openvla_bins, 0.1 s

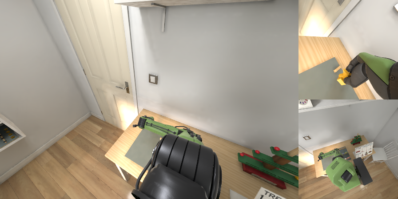R 17 234 871, 29 75 60, 15 -65 74, 5, tips 15 37 124, 23 58 125, 5 56 125, -10 42 57. Base. Head -60 39. Camera 822, 0 -78 -63

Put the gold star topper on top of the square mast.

120 114 125 129 128 125 0 128 128 128 128 128 128 128 128 128 128 129 127 128 128 128 128 128
